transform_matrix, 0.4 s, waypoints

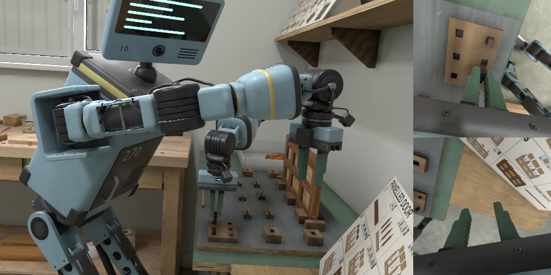R 646 -178 271, 0 0 -100, 82 -57 0, 35. L 382 -27 84, 1 0 -100, -94 -35 0, 9. Base. Camera 700 -1040 504, -33 93 -18, 94 35 6
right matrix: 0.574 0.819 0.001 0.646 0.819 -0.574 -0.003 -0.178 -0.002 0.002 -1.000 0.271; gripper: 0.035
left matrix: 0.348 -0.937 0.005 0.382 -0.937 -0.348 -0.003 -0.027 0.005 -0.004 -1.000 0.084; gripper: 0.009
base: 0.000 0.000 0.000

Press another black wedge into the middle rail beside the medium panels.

right matrix: 0.573 0.819 0.000 0.646 0.819 -0.573 -0.004 -0.178 -0.003 0.002 -1.000 0.271
left matrix: 0.348 -0.937 0.004 0.452 -0.937 -0.348 -0.002 0.075 0.003 -0.003 -1.000 0.165; gripper: 0.000
